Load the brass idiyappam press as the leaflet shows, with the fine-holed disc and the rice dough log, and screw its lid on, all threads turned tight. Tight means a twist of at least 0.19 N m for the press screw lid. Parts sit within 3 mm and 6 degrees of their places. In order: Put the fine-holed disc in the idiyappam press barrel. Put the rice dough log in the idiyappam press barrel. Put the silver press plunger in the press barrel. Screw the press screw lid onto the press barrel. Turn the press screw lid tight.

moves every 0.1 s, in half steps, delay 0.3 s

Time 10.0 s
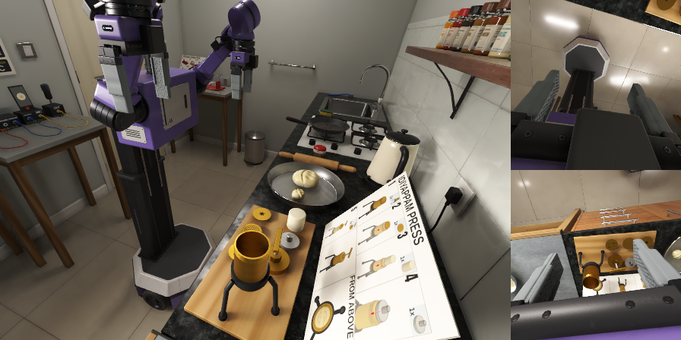C532 R452532358500600500530500595094e425497435 L492549451501600500470500405094e478510532

hold
B500500505
B501500517
B502500534
R504500504 L503500505 B503500549
B504500560
R506498506 B505500567
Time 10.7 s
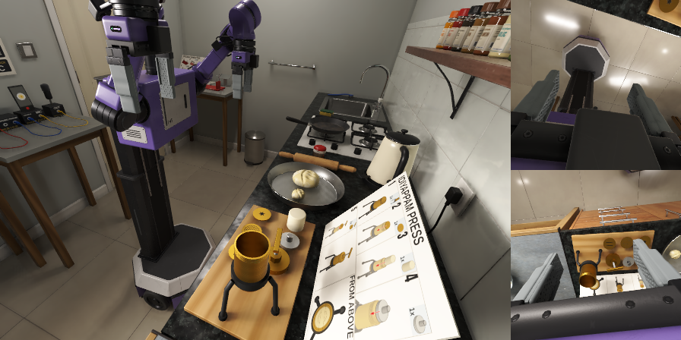C532 R456533359500600500527500596094e426497436 L493549453501600500473500404094e478510534

B505500570
B504500567
B504500560
B503500549
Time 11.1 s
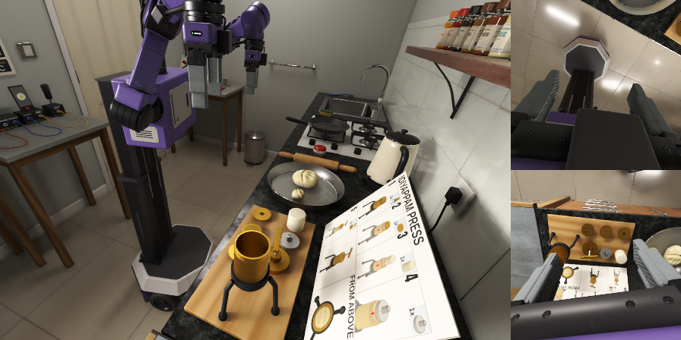C532 R482533373500600500509500600094e437497441 L501549472500600500491500400094e471510547

B502500535
B501500518
R495500496
L499500494
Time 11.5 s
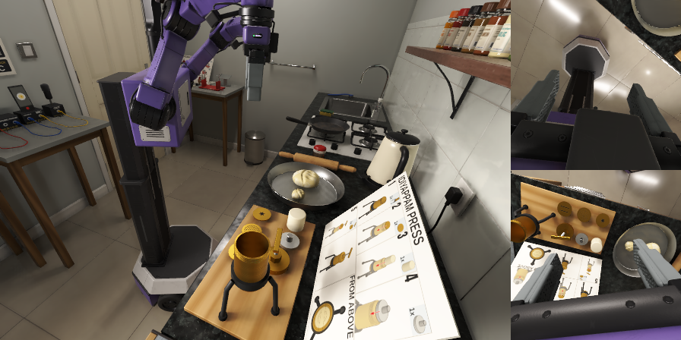C532 R502532389500600500492500600094e447497449 L505549490500600500507500400094e462510559

hold
R499500498
hold
hold
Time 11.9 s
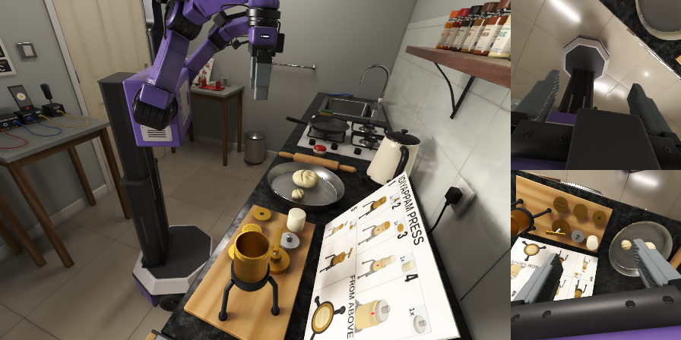C532 R504532390500600500490500600094e449497451 L505549492500600500509500400094e460510561

hold
hold
R500514496500500500474
R501534493500498500500
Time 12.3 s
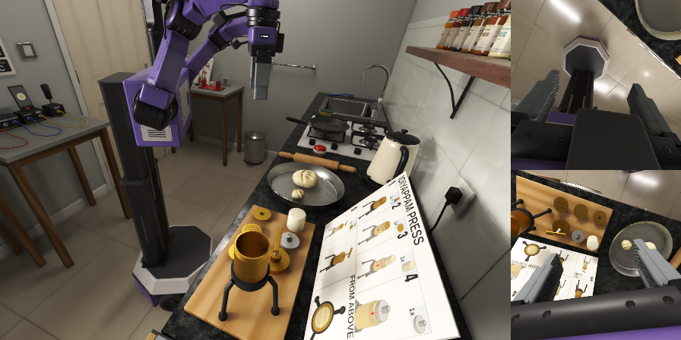C532 R504532390500600500490500600094e449497451 L505549492500600500509500400094e460510561

R502566486
R503592479500496500500e527516513
R504614471500494500500e535520512
R504624469500494500500e541522506
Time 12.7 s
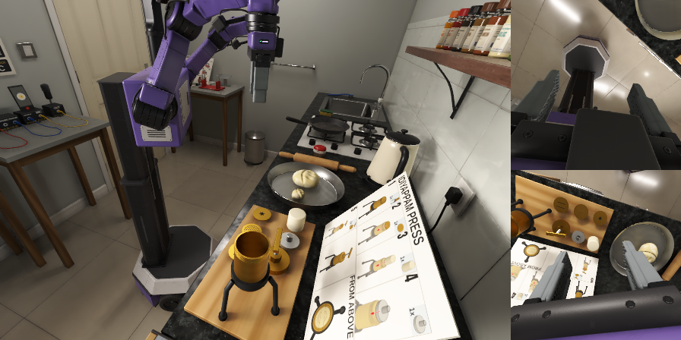C532 R503535390500600500490500599068e449497451 L505549491500600500509500400094e460510561

R504628467500494500500e542522499
R502628468498494501500e544524494
R502630468e547526487
R503630470497494499500e549528482
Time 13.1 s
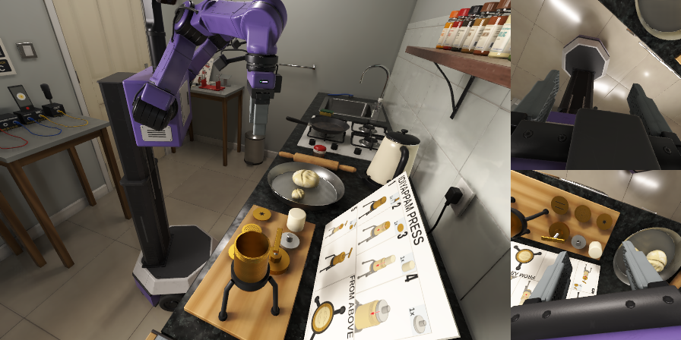C532 R504555385500600501487499599068e454500453 L505549491500600500509500400094e460510561

R503630470499494498500e551530477
R504630471500494500500e553532471
R503630474500494500500e554536469
R503632479500494500500e553538467
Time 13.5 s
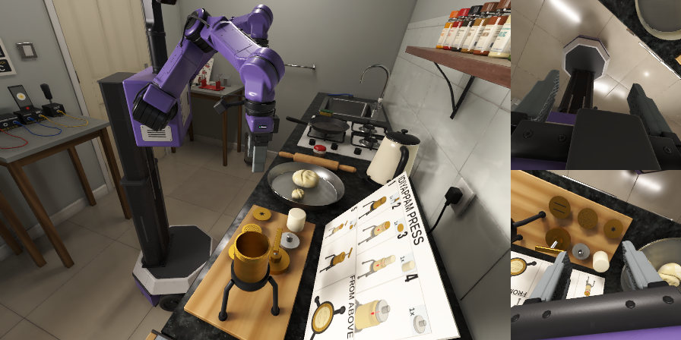C532 R505574380500600500484500599068e462504451 L505549492500600500509500400094e460510561

R501630484499494498500e549542469
R501622488
R500598496499496498500
R501570497
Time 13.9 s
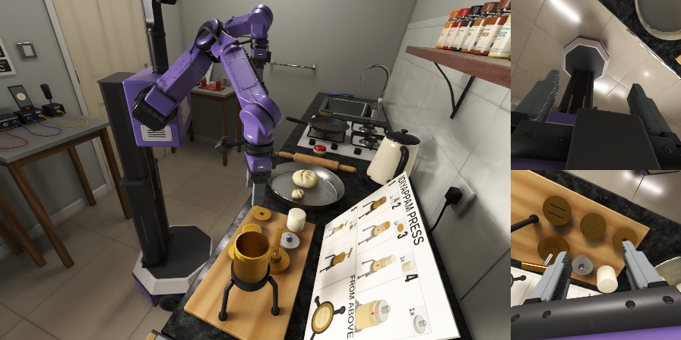C532 R505599375499600501480499598068e471510445 L505549491500600500509500400094e460510561

R500538500
hold
R501504502
hold
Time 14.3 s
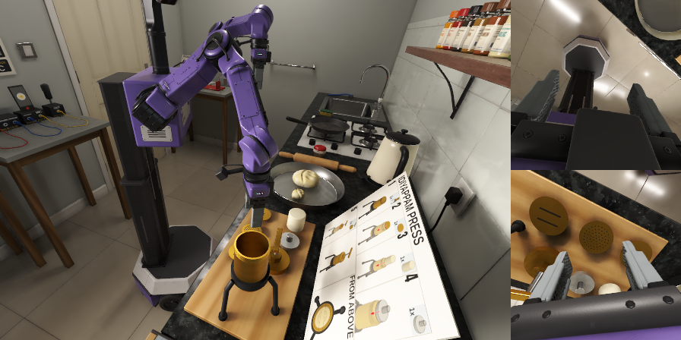C532 R505615374500600500478499597068e478516440 L505549491500600500509500400094e460510561

hold
R500500500
R500508500
R500522500
R500542500e517522494
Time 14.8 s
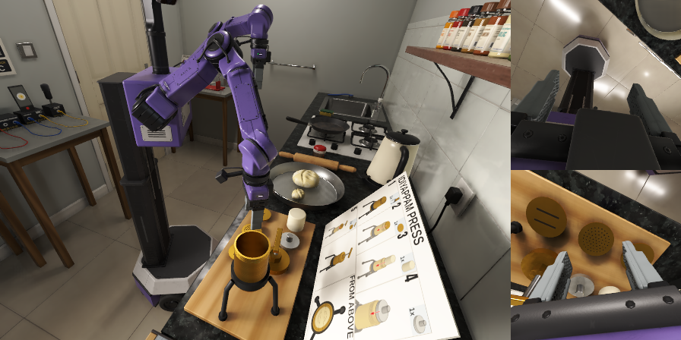C532 R505616374500600500478500597068e478517440 L505549492500600500509500400094e460510561

R500560500
R500566500
R500554500
R500534500
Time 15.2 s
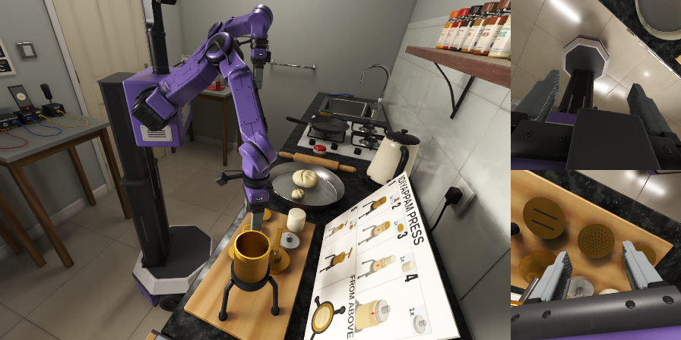C532 R506619374500600500477500597068e479518439 L505549492500600500509500400094e460510561

R499518503
hold
hold
hold
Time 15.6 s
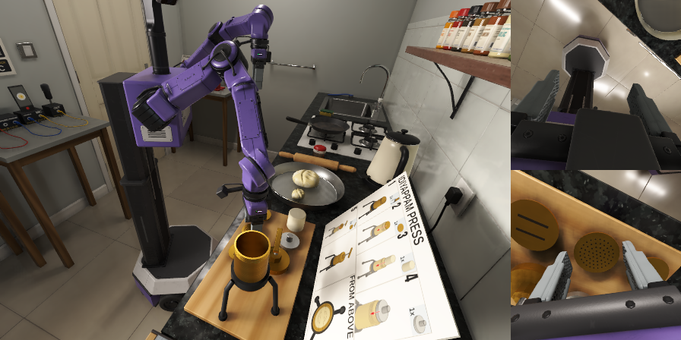C532 R506629374500600500477499597068e483522436 L505549491500600500509500400094e460510561

R500498500498500501488
hold
hold
hold
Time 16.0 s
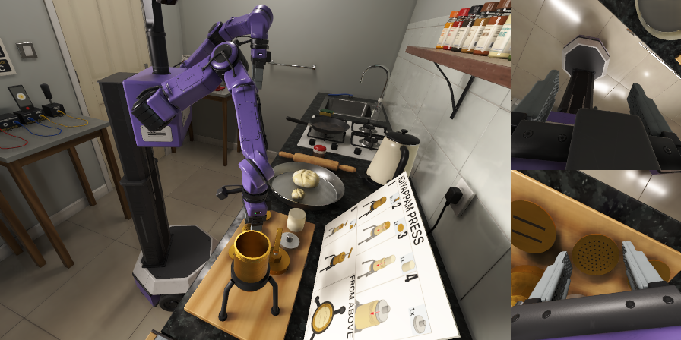C532 R506630374500600500478500597068e483523436 L505549491500600500509500400094e460510561

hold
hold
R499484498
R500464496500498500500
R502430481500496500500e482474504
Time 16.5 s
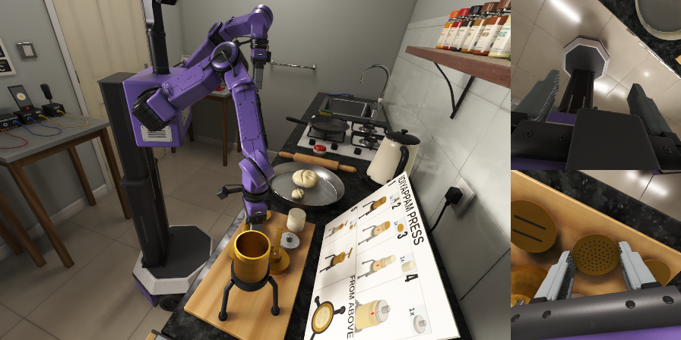C532 R506630374500600499478500597059e483523436 L505549491500600500509500400094e460510561

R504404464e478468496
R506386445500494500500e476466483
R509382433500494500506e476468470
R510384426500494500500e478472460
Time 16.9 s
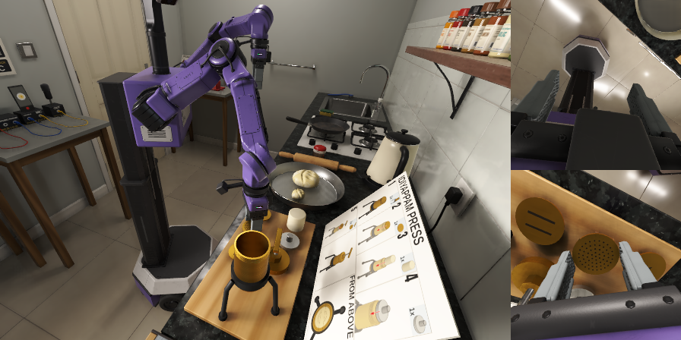C532 R506623372500600499476501597060e481521437 L505549491500600500509500400094e460510561

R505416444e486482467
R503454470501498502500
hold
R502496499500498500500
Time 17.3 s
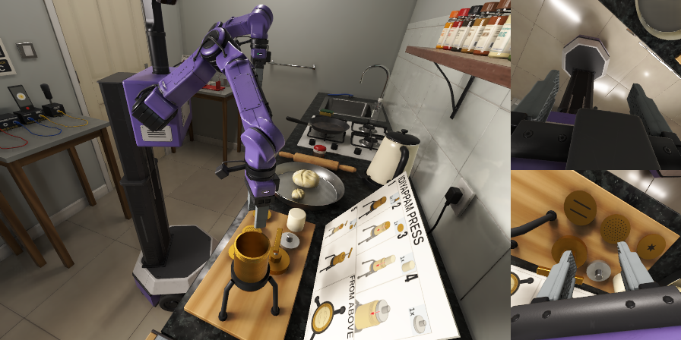C532 R507603362500600500473501596056e477515433 L505549491500600500509500400094e460510561

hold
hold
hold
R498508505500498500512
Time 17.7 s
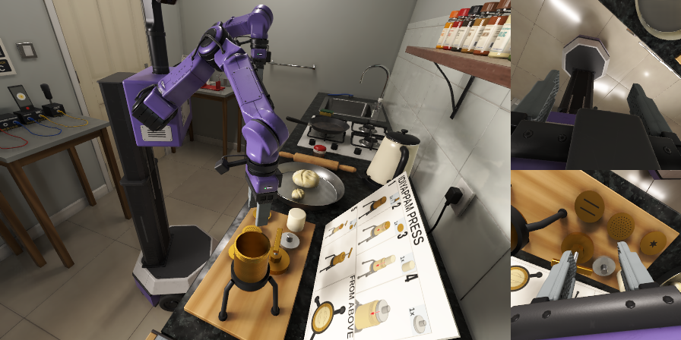C532 R508599359500600500472500596056e476514431 L505549492500600500509500400094e460510561

R496520515500496500500
R496540531500492500500
R494558546500488500500
R492570555500484500500e511512530
R490574556500484500500e511514530
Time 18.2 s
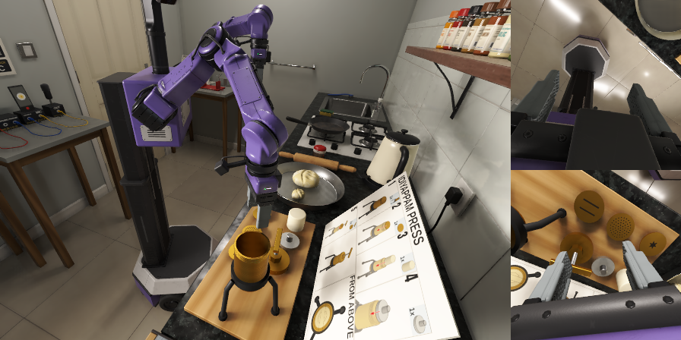C532 R507601360500600500471500596068e476514431 L505549491500600500509500400094e460510561

R492560547500488500500e510514524
R494544532500492500500
R496522518
R497510508
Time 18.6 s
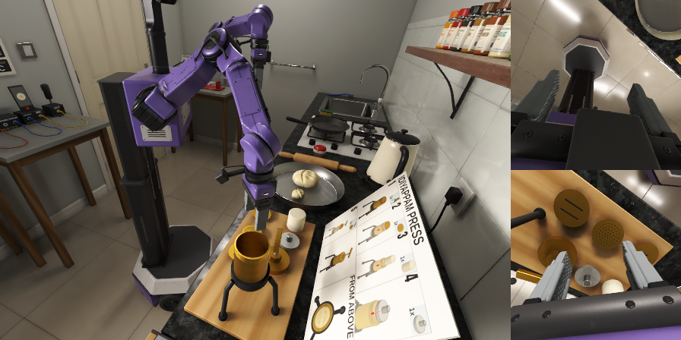C532 R506611368500600500463500593068e478515436 L505549491500600500509500400094e460510561

hold
hold
R500514500
R500530500500498500500
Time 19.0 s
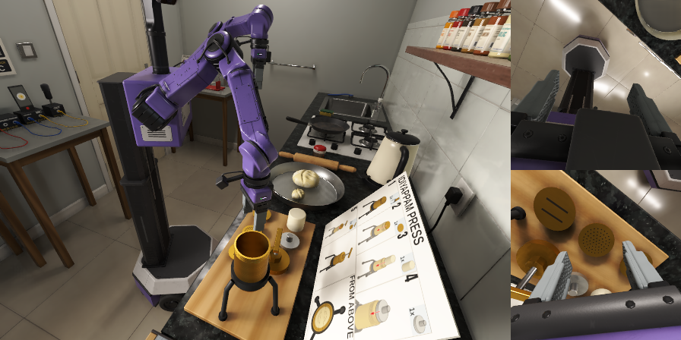C532 R506617372500600500460500592068e478517438 L505549491500600500509500400094e460510561

R500550500
R500562500
R500558500e521528483
R500544500e517522489
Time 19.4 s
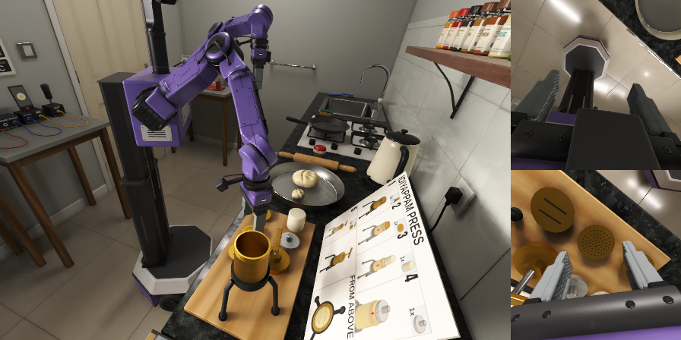C532 R505620372500600500459500591068e479517437 L505549492500600500509500400094e460510561

R501524502e509514496
R499510503e504506498
Re500502500
hold
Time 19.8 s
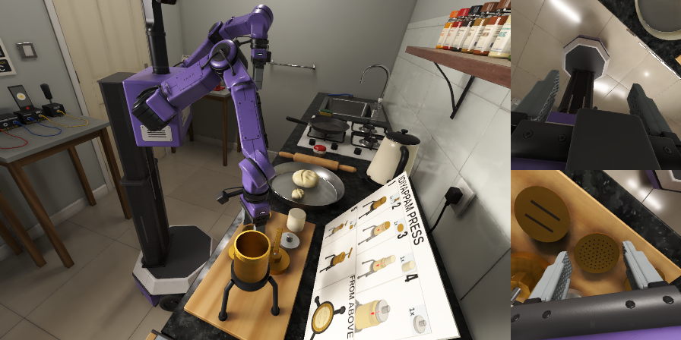C532 R506629372500600500459500591068e482522434 L505549491500600500509500400094e460510561

hold
R500500500500500500488
hold
hold
hold
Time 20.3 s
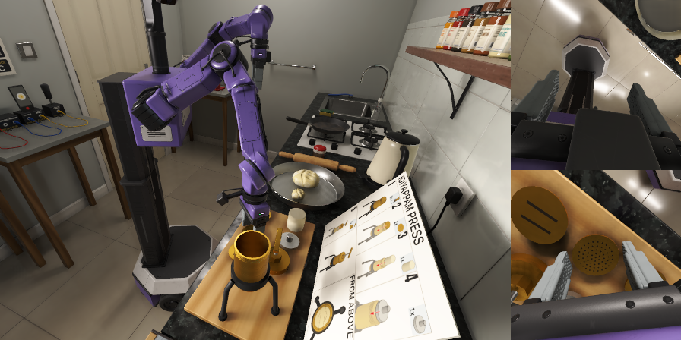C532 R506630373500600500459500591068e483522434 L505549491500600500509500400094e460510561

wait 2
R501484497
R502464495
R502430481
R504404467e478468500
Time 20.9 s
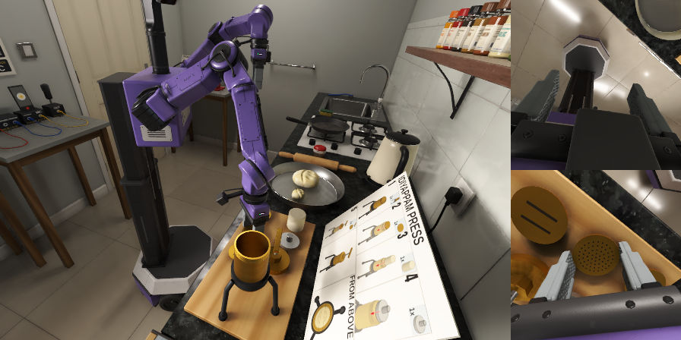C532 R506630373500600500459500591059e483522434 L505549491500600500509500400094e460510561

R506386450e477468489
R507382438e478470478
R508382431e477474467
R511382428e477476458
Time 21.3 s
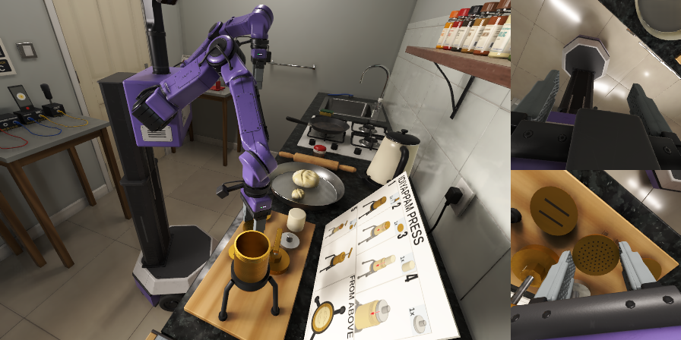C532 R506623371500600500459500591059e480518434 L505549491500600500509500400094e460510561

R509384424e478480451
R507386420e478484442
R499400409e479494426
R493416396e480504411
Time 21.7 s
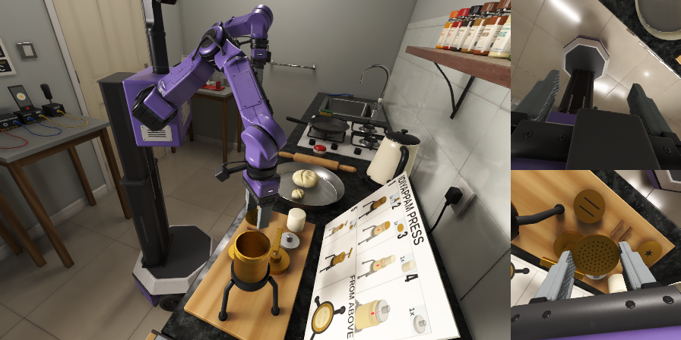C532 R508600359500600500459500591059e476513430 L505549491500600500509500400094e460510561

R482444384e481518400
R479468381e481528395
R477490400e485530411
R481500427499500498500e488526436
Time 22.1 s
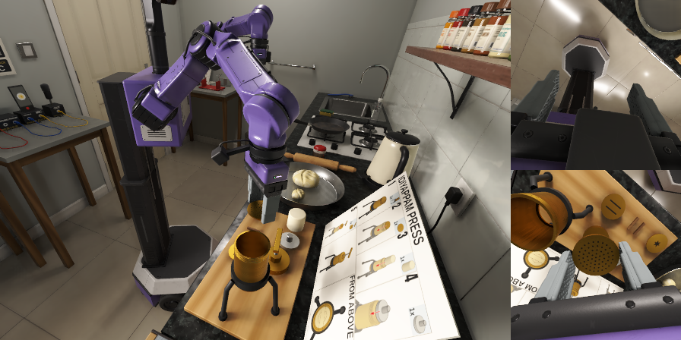C532 R508582344500600500459500591059e472512418 L505549492500600500509500400094e460510561

R489504461
hold
hold
hold
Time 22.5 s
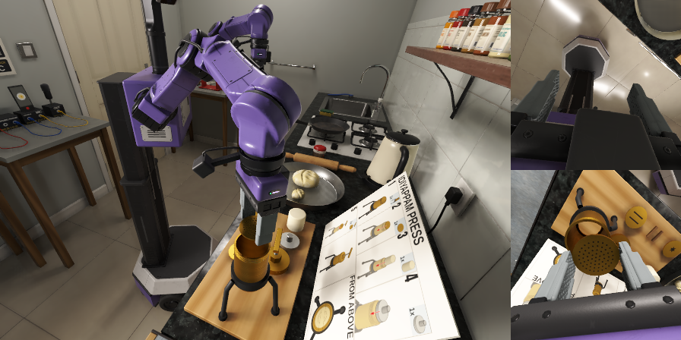C532 R504579326500600501459499591059e469516402 L505549491500600500509500400094e460510561

hold
hold
R500510500
R498518501
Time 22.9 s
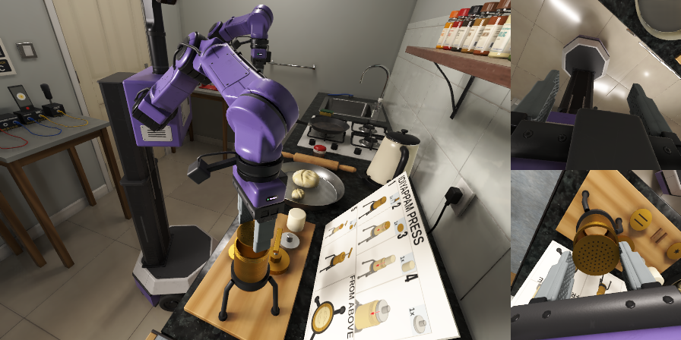C532 R504579325500600500459500591059e469517401 L505549492500600500509500400094e460510561

R498524501
R498526501
R500524500
R500520500
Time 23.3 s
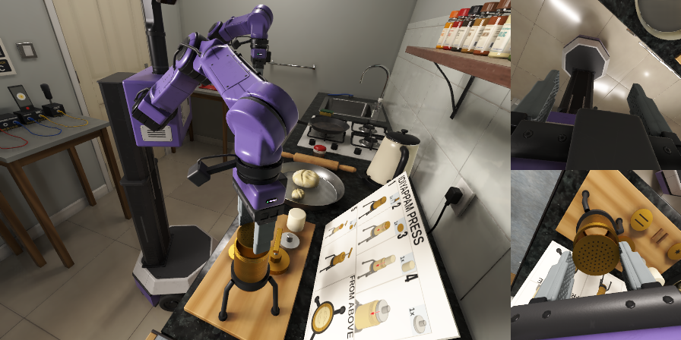C532 R504580324500600500459500591059e469518401 L505549491500600500509500400094e460510561

R500512500
hold
hold
hold
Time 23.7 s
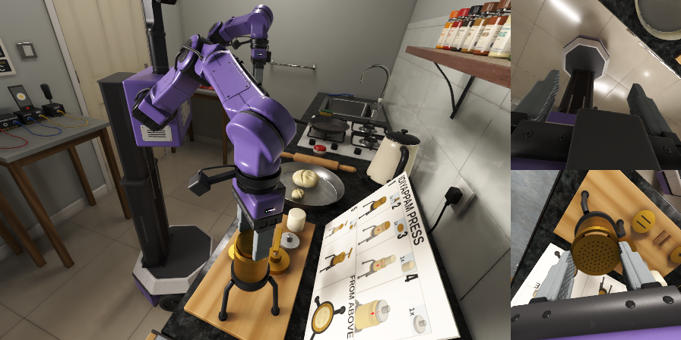C532 R504584324500600500459500591059e470519401 L505549491500600500509500400094e460510561

R499500503500500500510
R499500503500500500507
hold
R500500500
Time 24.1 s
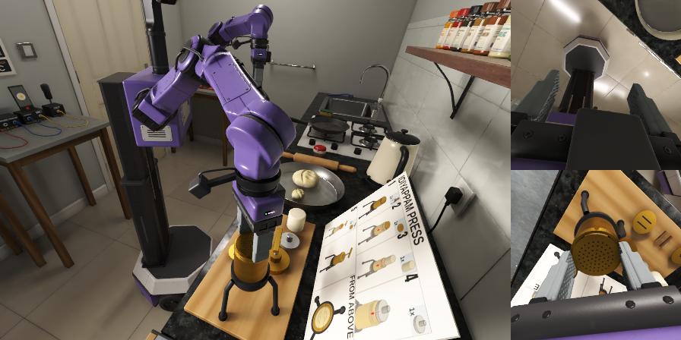C532 R504585324500600500459500591059e470519401 L505549491500600500509500400094e460510561

hold
hold
hold
hold
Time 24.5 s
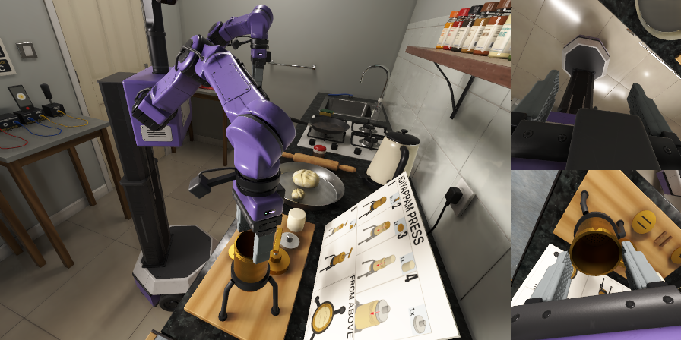C532 R504586325500600500459500591066e470519401 L505549491500600500509500400094e460510561

R501482502
R505466511
R524462539500498500500
R543472572500494500500e515480557
R559502600500494500500
R567528612500492500500
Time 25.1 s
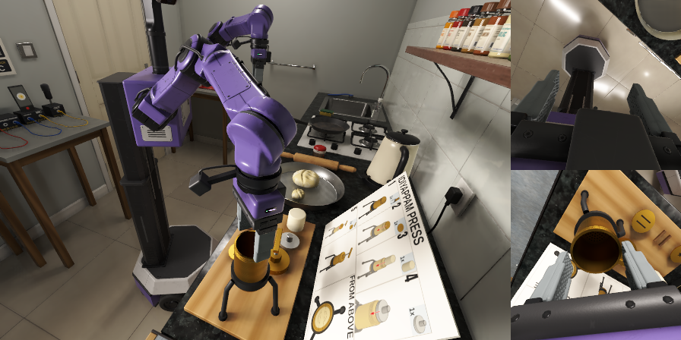C532 R504584325500600500459500591066e470518401 L505549491500600500509500400094e460510561

R570552613500492500500
R566564610501492502500
R565568608501494502500e531516572
R563570609502494499500e530522570
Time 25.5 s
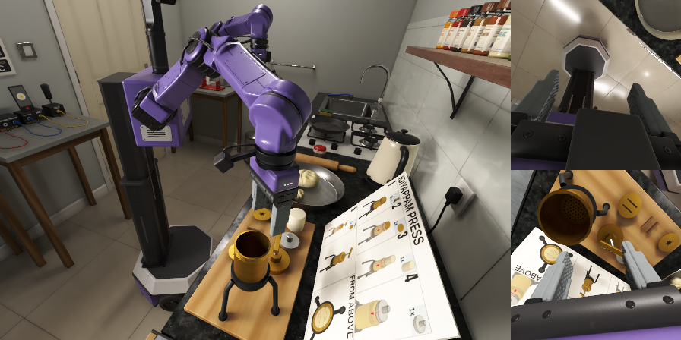C532 R513582339500600500456500590066e473515412 L505549492500600500509500400094e460510561

R566568610502494499500e529526566
R566568610502494499500
R564568606500494500500
R559566600500494500500
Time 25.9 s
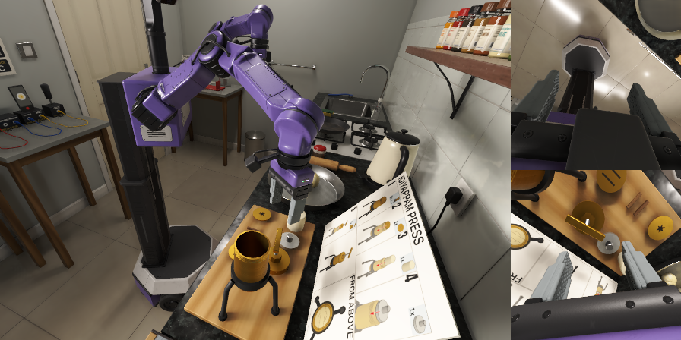C532 R524593357500600500453500588066e478517425 L505549491500600500509500400094e460510561

R547554581500494500500
R535538561
R520520535
hold
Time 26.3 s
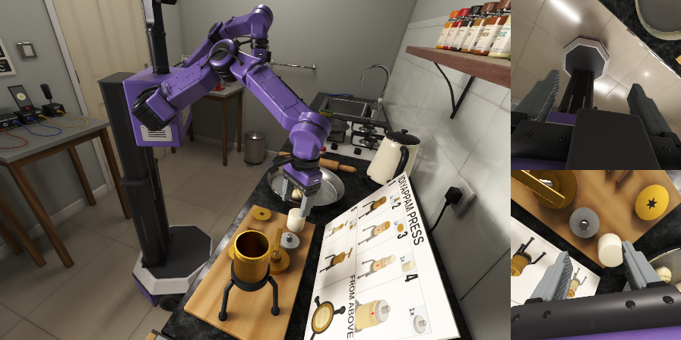C532 R535605375500600500450500586066e483522434 L505549492500600500509500400094e460510561

R502502504
hold
R500500500
hold
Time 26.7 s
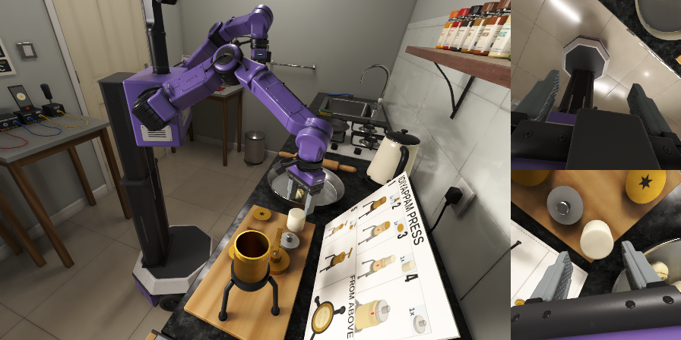C532 R540610383500600500448500586066e484524438 L505549492500600500509500400094e460510561

R500506500
R500518500e506512504
R498534501e511518504
R498548501e514524502
R500550500e513522498
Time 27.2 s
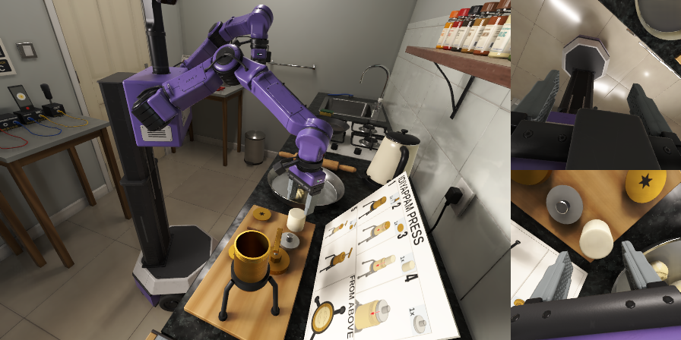C532 R540610383500600500448500586066e484524438 L505549491500600500509500400094e460510561

R500542500e510520497
R500528500e508514498
hold
hold
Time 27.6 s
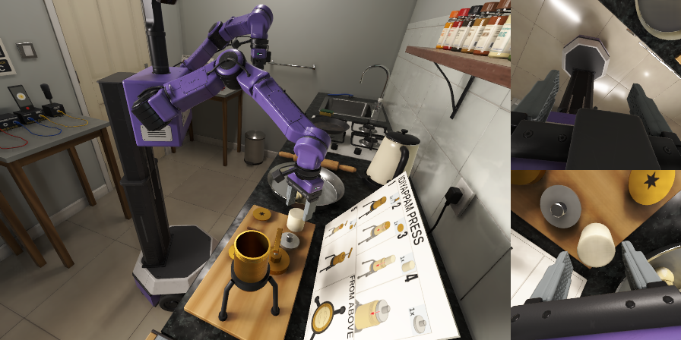C532 R540616383500600500448500586066e486528438 L505549491500600500509500400094e460510561

hold
R500500500500500500483
hold
hold
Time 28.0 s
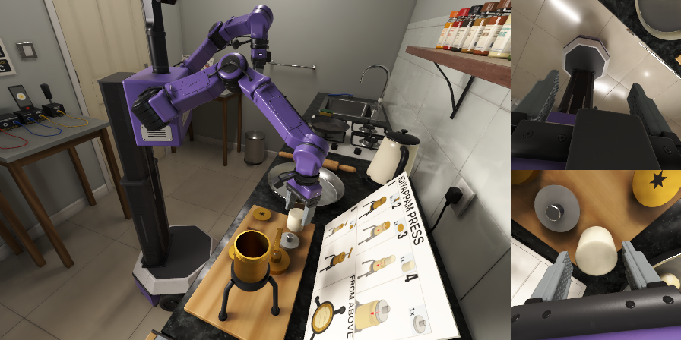C532 R540621383500600500448500586066e487530438 L505549491500600500509500400094e460510561

hold
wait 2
R499484498
R496464496500498500500
R486432476
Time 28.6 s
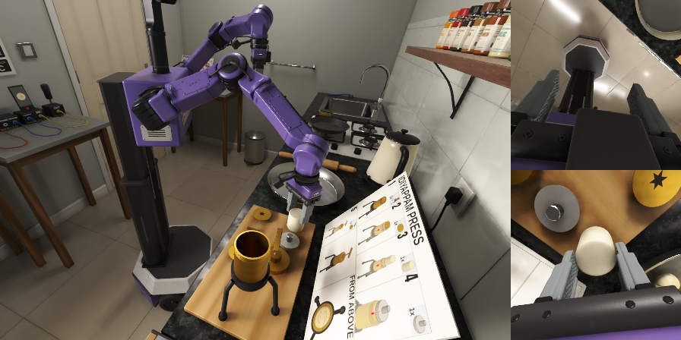C532 R540621383500600500448500585051e487530438 L505549491500600500509500400094e460510561

R471410456500496500500
R459398436500494500500e470452472
R450396422500494500500e470456466
R448400414500494500500e470460459
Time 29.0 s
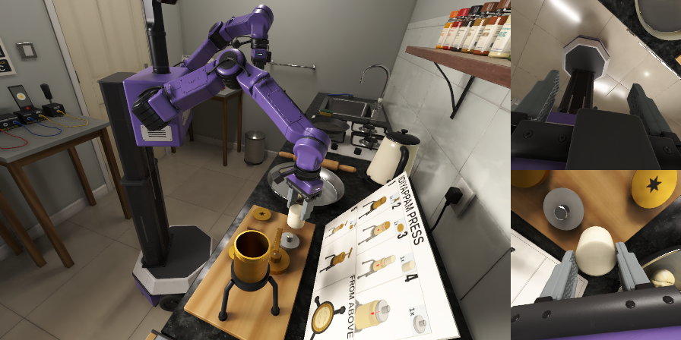C532 R539614381500600500447500585051e486527437 L505549491500600500509500400094e460510561

R447402412500494500500e470462453
R447404412500494500500e467464447
R445404413500494500500e466468445
R445404411500494500500e466474441
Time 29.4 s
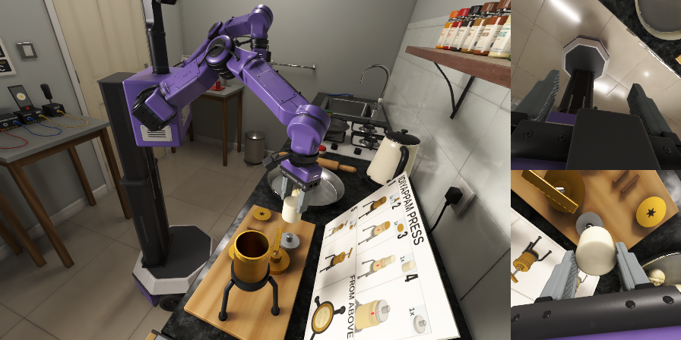C532 R531596368500600500444500583051e480519432 L505549491500600500509500400094e460510561

R443408408500494500500
R439420401500494500500
R436436395500494500500
R432458391500494500500
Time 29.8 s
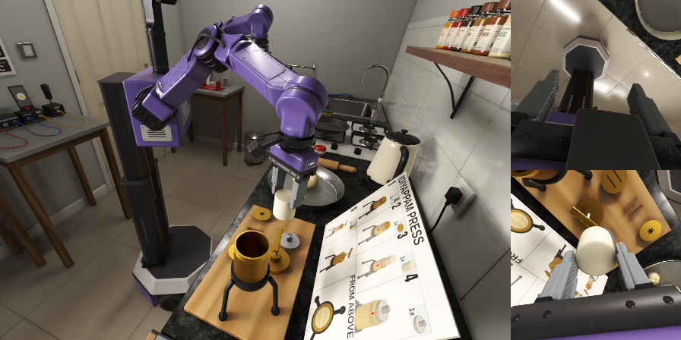C532 R523582355500600500442500581051e475513423 L505549491500600500509500400094e460510561

R432476391498494501500
R444492410e482520433
R459500436
R479502466
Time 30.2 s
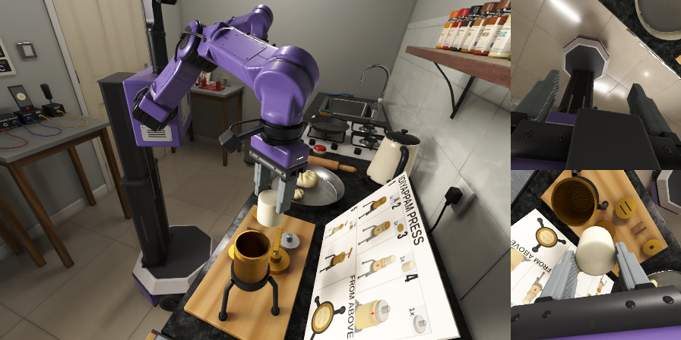C532 R511570336500600501439499579051e468512409 L505549491500600500509500400094e460510561

R491500487
hold
hold
hold
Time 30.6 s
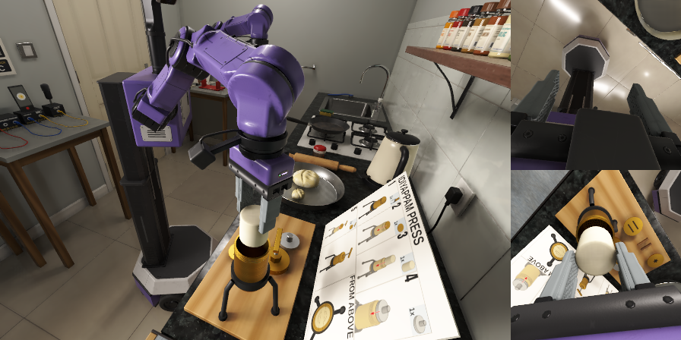C532 R504570325500600500437500578051e466515400 L505549491500600500509500400094e460510561

hold
R500510500
R498524501
R498542501
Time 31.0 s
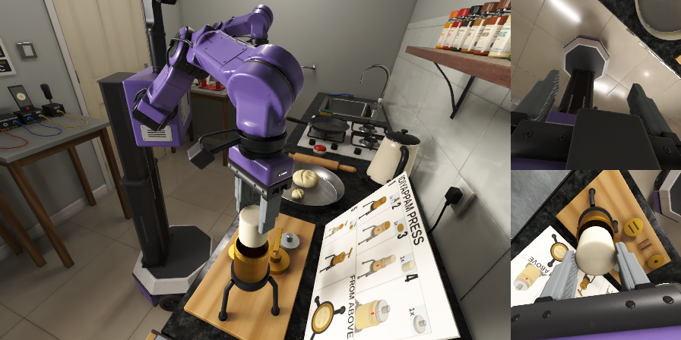C532 R504570325500600500437500578051e466515399 L505549491500600500509500400094e460510561

R498552501
R500556500
R500554500
R499546503
